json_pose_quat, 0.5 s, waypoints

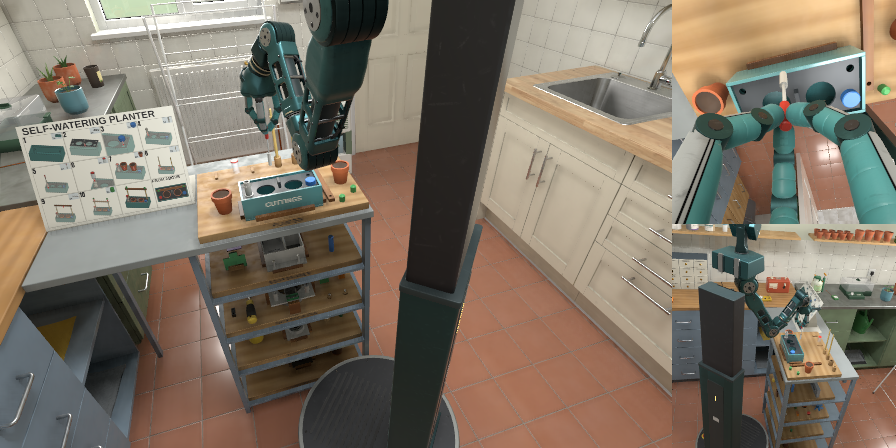R 425 -215 248, 4 -3 -100, -100 2 -4, 4, tips 0 -9 152, 10 6 152, -10 6 153. Base. Camera -188 588 661, 36 -71 -61, -90 -43 -4
{"arm": {"position": [0.425, -0.215, 0.248], "rotation": [0.006, -0.699, 0.715, -0.025], "gripper": 0.004, "thumb": [0.000, -0.009, 0.152], "index": [0.010, 0.006, 0.152], "middle": [-0.010, 0.006, 0.153]}, "base": [0.000, 0.000, 0.000]}

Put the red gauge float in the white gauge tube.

{"arm": {"position": [0.431, -0.107, 0.261], "rotation": [0.008, -0.701, 0.713, -0.021], "gripper": 0.000, "thumb": [0.000, 0.001, 0.146], "index": [-0.004, -0.003, 0.144], "middle": [0.004, -0.002, 0.144]}}
